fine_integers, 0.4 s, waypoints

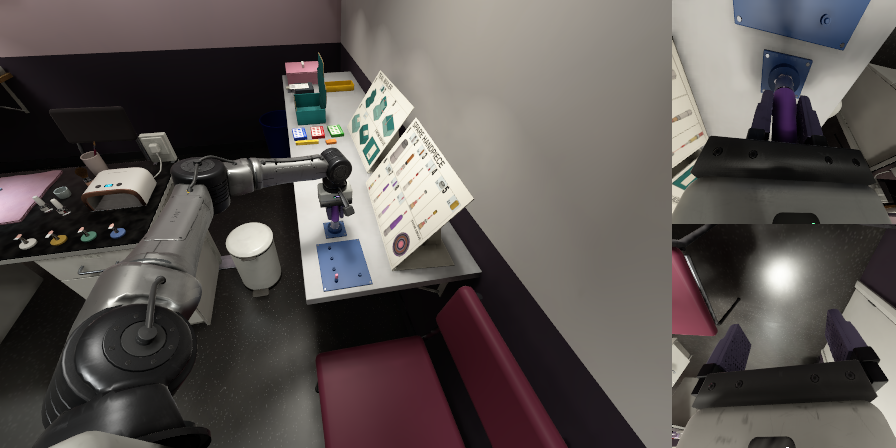R 444 -438 21, 0 0 -100, 0 -100 0, 94. L 451 628 82, 0 0 -100, -97 24 0, 27. Base. Head 65 46. Camera 194 73 663, 30 63 -72, 91 -43 0
44351,-43797,2090,31408,13,3,9400,45115,62802,8243,-19343,24753,39,2730,0,0,0,11315,8028

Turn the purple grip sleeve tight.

44297,-43844,2123,31406,13,1,9400,45094,62697,8309,-6524,30823,-29,0,-21,0,4,11310,8029
